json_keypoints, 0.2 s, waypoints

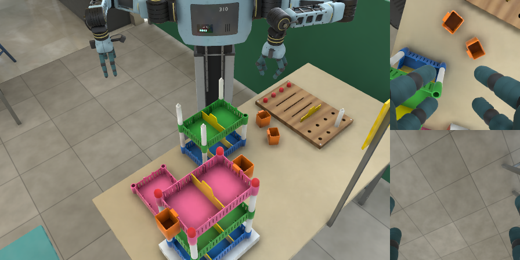R 233 -450 324, 0 0 -100, 98 22 0, 112, tips 19 -66 131, 19 66 131, -19 66 131, -19 -66 131. L 310 218 325, 3 -2 -100, 43 90 -1, 36, tips 18 26 131, 19 -26 131, -19 -26 131, -19 26 131. Base. Camera 1372 -21 1144, -67 -5 -74, -2 100 -5
{"right": {"points": [232.4, -450.3, 444.4, 168.2, -464.2, 324.3, 296.8, -435.8, 324.5], "thumb": [18.6, -65.9, 131.1], "index": [18.6, 65.7, 131.2], "middle": [-18.6, 65.7, 131.2], "ring": [-18.6, -65.7, 131.2]}, "left": {"points": [306.7, 220.2, 444.9, 322.3, 242.7, 324.8, 298.3, 192.5, 325.2], "thumb": [18.1, 26.0, 131.2], "index": [18.6, -25.8, 130.9], "middle": [-18.6, -25.7, 130.8], "ring": [-18.6, 26.0, 130.8]}, "base": [0.0, 0.0, 0.000]}

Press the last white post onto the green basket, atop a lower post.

{"right": {"points": [233.0, -451.1, 444.0, 168.5, -465.2, 324.1, 296.9, -436.2, 323.9]}, "left": {"points": [309.6, 292.7, 415.6, 319.1, 320.3, 295.8, 307.8, 264.7, 295.5], "thumb": [18.1, 26.1, 131.3], "index": [18.6, -26.1, 131.1], "ring": [-18.6, 24.9, 130.9]}}
